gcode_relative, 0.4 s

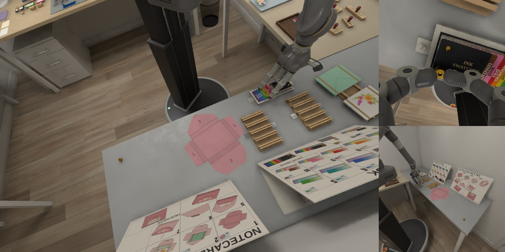R 536 41 840, 0 2 -100, -34 -94 -2, 7, tips 0 -18 158, 30 114 166, 0 12 161, -30 111 167. Base. Camera 562 -574 1516, -35 26 -90, 81 57 -16

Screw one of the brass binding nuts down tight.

G91 G1 X-0.5 Y1.3 Z0.1 A-0.7 B0.4 C-47.0 S0.0
M100 (thumb) 0.0 1.3 -0.9
M100 (index) 0.0 -4.1 2.2
M100 (middle) 0.0 -2.6 -1.7
M100 (ring) 0.0 -2.8 2.2
